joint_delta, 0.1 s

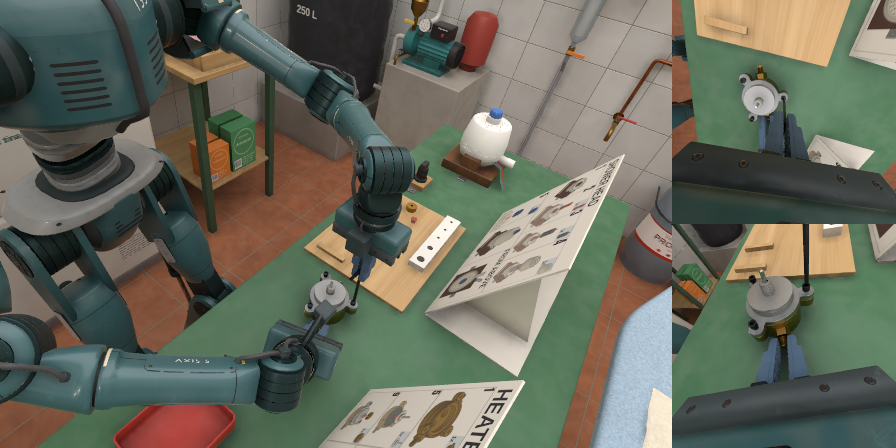R joints 48 23 -67 63 -71 59 -83, 495 -10 18, -11 79 -60, 99 13 0, 11. L joints 66 13 -64 74 -118 101 133, 529 57 136, 1 -1 -100, 99 -17 1, 4. Torso joints 455. Base. Camera 640 -383 652, -26 68 -68, 88 46 12

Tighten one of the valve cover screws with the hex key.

R500500500500500500500489 L482493524501473513724496
